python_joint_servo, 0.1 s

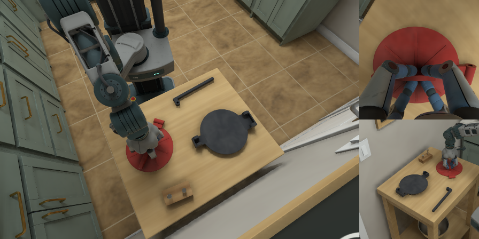R joints 35 -51 16 105 0 59 -88, 553 10 25, 0 0 -100, -25 97 0, 18, tips 0 -19 156, 19 0 157, 0 18 156, -18 0 156. Torso joints 543. Camera 733 104 662, -37 6 -93, 22 98 -2
arm.servo_j([0.607, -0.894, 0.287, 1.833, 0.001, 1.025, -1.538])
arm.gripper.move(0.018)
arm.move_thumb(0.000, -0.019, 0.156)
arm.move_index(0.019, 0.000, 0.157)
arm.move_middle(0.000, 0.018, 0.156)
arm.move_ring(-0.018, 0.000, 0.156)
torso.move(0.543)

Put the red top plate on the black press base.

arm.servo_j([0.588, -0.890, 0.255, 1.808, 0.003, 1.076, -1.508])
arm.gripper.move(0.003)
arm.move_thumb(0.000, 0.003, 0.143)
arm.move_index(-0.017, 0.000, 0.131)
arm.move_middle(0.000, -0.018, 0.130)
arm.move_ring(0.016, 0.000, 0.132)
